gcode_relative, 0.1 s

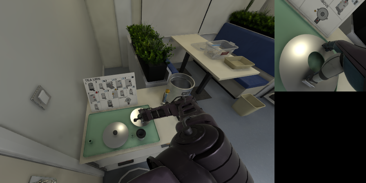R 423 -326 42, -5 3 -100, 90 -44 -6, 81, tips 15 5 107, 20 104 96, 4 105 103, -8 26 76, -15 28 69. Base. Head -37 48. Camera 114 -51 810, 54 -41 -74, -60 -80 0

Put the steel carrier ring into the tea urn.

G91 G1 X1.8 Y-0.7 Z2.9
